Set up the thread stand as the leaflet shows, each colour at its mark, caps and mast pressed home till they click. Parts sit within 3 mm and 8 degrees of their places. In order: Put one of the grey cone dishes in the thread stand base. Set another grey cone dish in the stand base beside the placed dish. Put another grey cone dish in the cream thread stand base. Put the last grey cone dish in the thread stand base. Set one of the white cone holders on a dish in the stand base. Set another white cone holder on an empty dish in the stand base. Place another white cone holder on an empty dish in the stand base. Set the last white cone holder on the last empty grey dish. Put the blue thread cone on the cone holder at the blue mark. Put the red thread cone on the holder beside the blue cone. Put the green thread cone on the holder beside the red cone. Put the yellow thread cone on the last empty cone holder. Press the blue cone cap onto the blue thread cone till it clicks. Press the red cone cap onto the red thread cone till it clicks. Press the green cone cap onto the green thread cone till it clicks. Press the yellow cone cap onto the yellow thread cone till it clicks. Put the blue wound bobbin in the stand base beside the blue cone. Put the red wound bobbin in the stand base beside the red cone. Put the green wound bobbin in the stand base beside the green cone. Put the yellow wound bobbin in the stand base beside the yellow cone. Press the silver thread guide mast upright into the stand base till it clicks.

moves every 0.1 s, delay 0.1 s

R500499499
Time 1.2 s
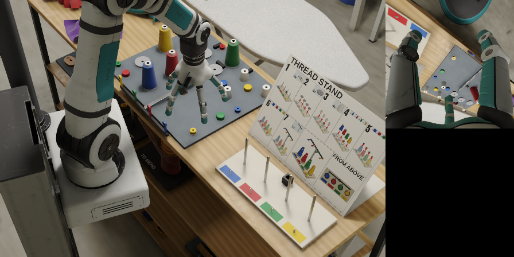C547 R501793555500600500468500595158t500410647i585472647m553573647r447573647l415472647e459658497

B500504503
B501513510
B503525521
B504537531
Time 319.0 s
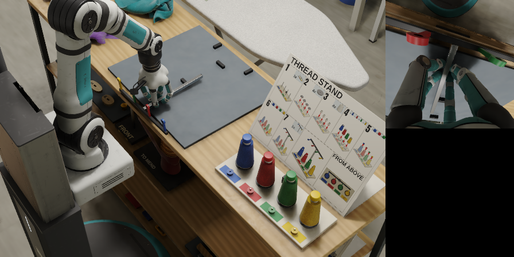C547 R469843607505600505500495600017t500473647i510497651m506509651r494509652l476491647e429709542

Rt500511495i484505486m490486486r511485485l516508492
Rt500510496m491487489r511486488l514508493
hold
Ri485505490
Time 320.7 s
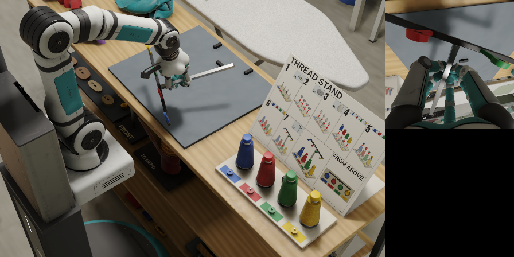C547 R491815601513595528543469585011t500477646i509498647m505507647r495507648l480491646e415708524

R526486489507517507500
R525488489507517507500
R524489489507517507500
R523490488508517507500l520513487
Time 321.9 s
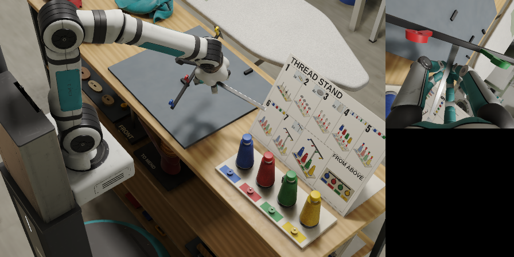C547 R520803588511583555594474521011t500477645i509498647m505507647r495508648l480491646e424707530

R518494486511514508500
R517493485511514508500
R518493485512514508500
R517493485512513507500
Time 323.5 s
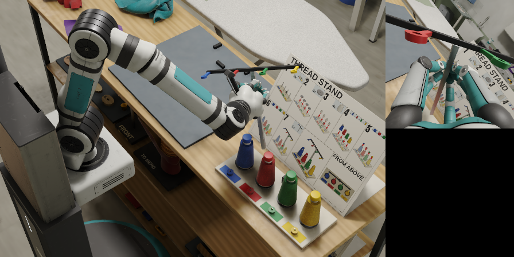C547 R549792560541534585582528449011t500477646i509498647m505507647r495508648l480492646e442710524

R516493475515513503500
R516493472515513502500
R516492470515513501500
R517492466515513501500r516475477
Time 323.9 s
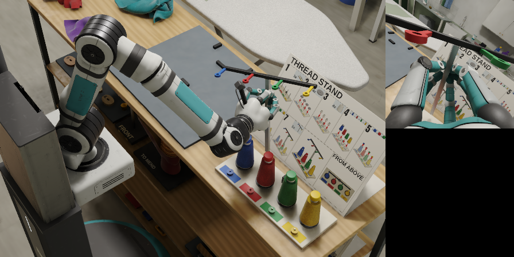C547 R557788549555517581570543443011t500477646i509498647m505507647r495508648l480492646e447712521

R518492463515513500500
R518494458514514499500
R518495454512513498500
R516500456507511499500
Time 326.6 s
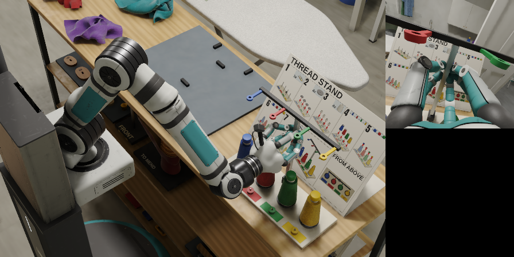C547 R571792516578499562551559438011t500477646i509497647m506507647r495507648l480492646e459719509

hold
R499500501
R499502501
R499504500
R498504500
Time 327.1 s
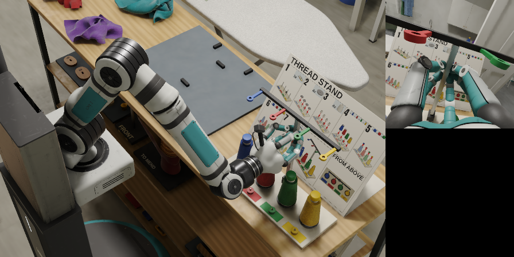C547 R571792516578499562551559438011t500477646i509497647m506507647r495507648l480492646e460719509

R499505500
R499506500
R499504500
R499501500
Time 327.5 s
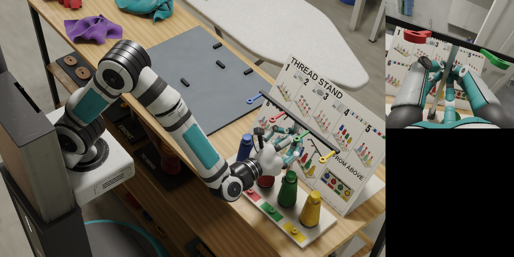C547 R571795516578499562551559438011t500477646i509497647m506507647r496507648l480492646e461720508

hold
hold
R499504501t500517491i470509476m482475476r520469468l524516483
R499508501t500529481i459513456m474465457r526461447l537520467
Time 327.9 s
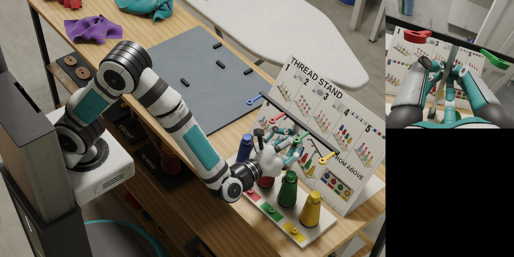C547 R571796516578499562551559438011t500477646i509497647m506507647r496507648l480492646e462720508

R499511500t500534475i454514445m472462445r528459435l542521457
R499511500i454514444m472462445r528458434l542521457
R499511500l541521458
R498512500t500532477l540523459
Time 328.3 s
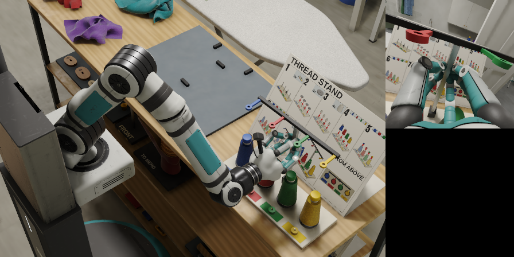C547 R571800517578498562551559438008t500479645i509497647m506505646r497506647l483491645e465722506

R497515499r527461444l540523457
R497518500t500534474l540520457
R497521500
R497522499i452516443l537524458
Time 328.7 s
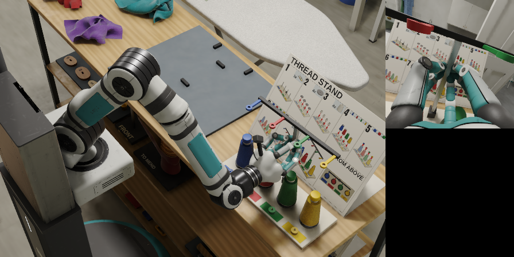C547 R572802517578497562552559438007t500479645i511496648m508504646r500504645l488487643e467724506

R496520499i452516442r524464446l534527459
hold
hold
R496511499r523464448l532529460
R496504499
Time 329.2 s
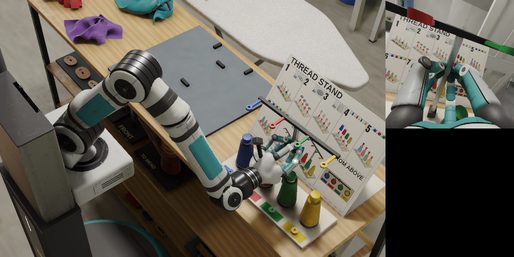C547 R572803517578496562552558438007t500478645i512495648m509503646r501503644l491485643e468725505

R496499499
R496494499
R497494499r523463447l533526460
hold
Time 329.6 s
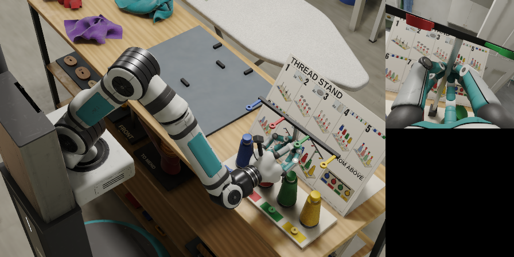C547 R571803517578499562551559437007t500480644i511497648m509505647r501505645l490487643e466723506

R497495498
hold
Rt500525483i458513460m473468461r520468462l529520471
Rt500509495i483505490m489487490r508487490l512507492
Rt500499500i500499500m500499500r500500499l500501500
Ri500499500m500499500r500500499l499500500
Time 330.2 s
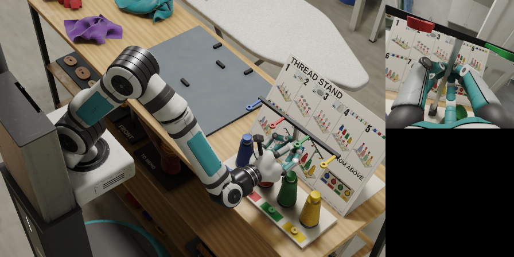C547 R571802517578499562550559437010t500479644i512498648m510507648r500506646l489487643e465723506

Ri500499499m499498498r499500499
Rt500500499i500499499l501500499
Rt500499500i501499499m500499498r499500499l499500499
Rt500493500i506497498m502504498r494505499l492501500
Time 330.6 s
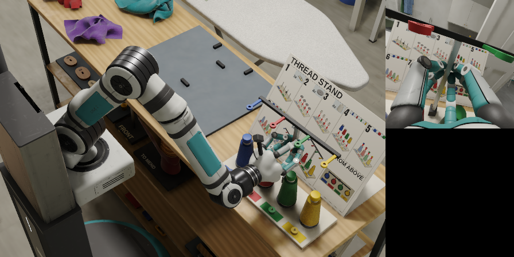C547 R571802516578499562551559437016t500477645i514497649m512510649r499509646l487486644e465723506

Rt500488501i511494497m503508498r488510499l487503501
Rt500488501i515493497m504510498r484514499l486504502
Rt500495501m504509499r483516499l492503502
Rt500501501i504498501r486513500l498502502
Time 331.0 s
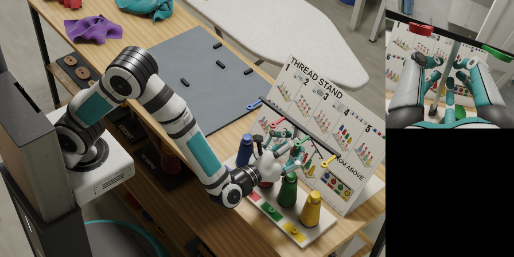C547 R571801516578498562551559438040t500464646i527491645m515519646r486519644l473490645e465723506

Rt500504501i499501502r489511501l501502501
hold
Rt500503500m500501501r498503502
Rt500503500r501501502
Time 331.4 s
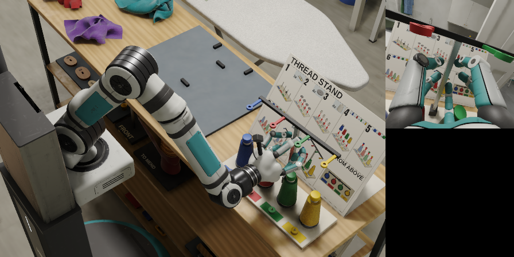C547 R571801516578499562551559438049t500469647i527492647m517522647r475529646l474491646e465723506

Rt500503500r504499502
Rt500503500r505497501
Rr506496501
Rr507495500l499500500
Rr507496500
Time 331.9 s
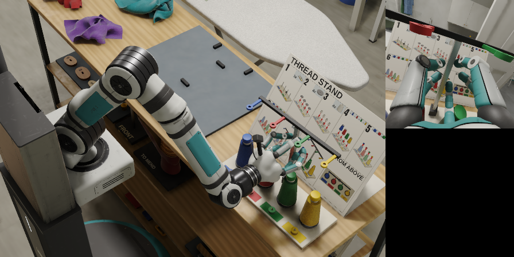C547 R571802516578499562551560438043t500472647i526492647m517522647r479526647l474491646e465723506

Rr506496499
hold
Rr503498499
hold
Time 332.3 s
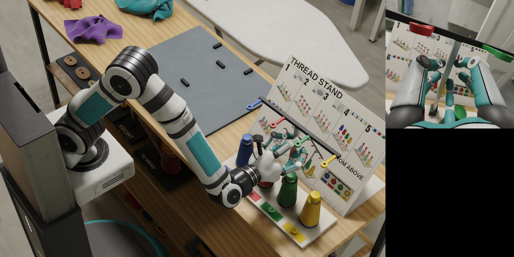C547 R571801516578499562551560438038t500472647i526492647m517522647r485521647l474491646e465723506

R499499499
R495498496r501500500
R489497493r501501500
R482497487500503500500r500502500
R477496484500506500500t500499500i501499500m500501500r498503500l499500500
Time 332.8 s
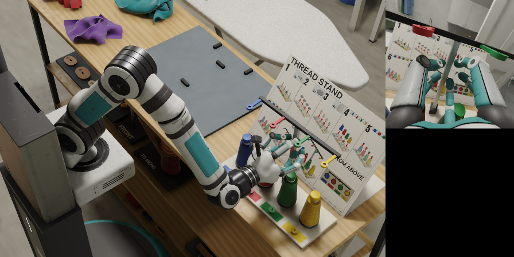C547 R569801515578499562551560438038t500472647i526492647m517522647r486521646l474491646e464722506

R472494480499510500500t500495500i504498500m502504500r495505500l496499500
R469494478499513500500t500492500i508497500m504507500r493507500l493498500
R467494477500515500500t500490500i510497500m506509500r493509501l490497501
R467495477500515500500t500489500i511497500m507509500r493509500l489496500
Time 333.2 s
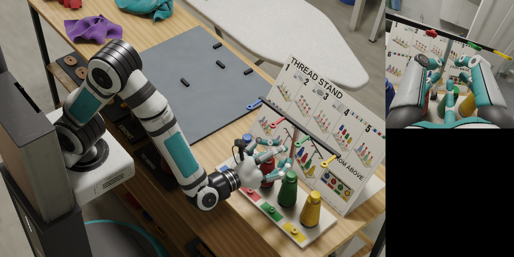C547 R558799506586499551541559431047t500468647i530490647m518525647r482525646l470491646e454717506

R469497478500514500500t500489500i511497500m507510500r493510500l488496500
R473499481500513500500t500491500i509497500m506508500r494508500l491497500
R480500485500510500500l494498500
R486500490500507500500
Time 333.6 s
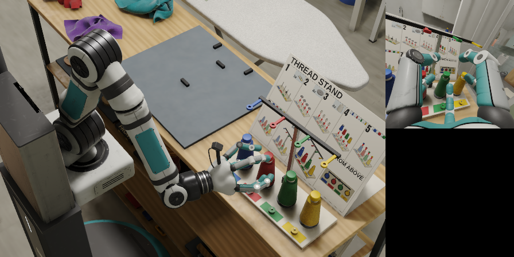C547 R545798496595499531526559424074t500455647i542487647m526536647r474536647l458486647e444712510

R493500494
R497500499500501500500
hold
hold
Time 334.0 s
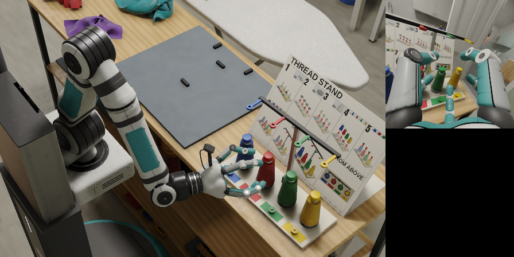C547 R541798493597499525521559422079t500452647i545485647m528539647r472538647l455485647e441712511

hold
hold
R501500500
hold
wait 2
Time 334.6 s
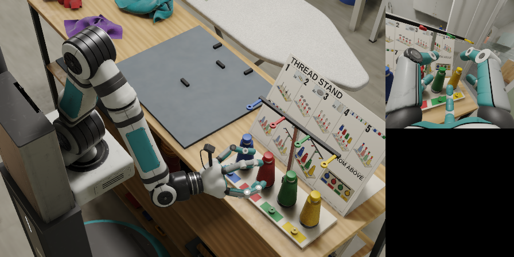C547 R542798493597499525521559422079t500452647i545485647m528539647r472538647l455485647e441712511

hold
hold
hold
hold
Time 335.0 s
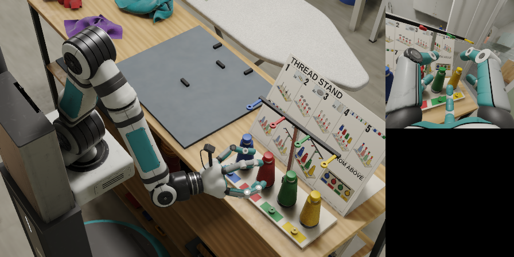C547 R542798493597499525521559422079t500452647i545485647m528539647r472538647l455485647e441712511

hold
hold
hold
hold
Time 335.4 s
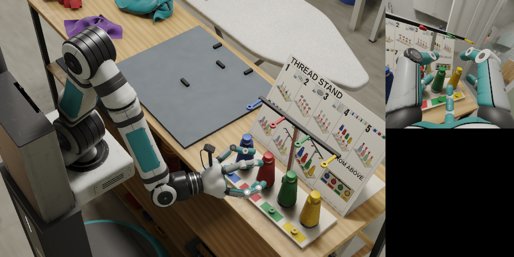C547 R542798493597499525521559422079t500452647i545485647m528539647r472538647l455485647e441712511

done
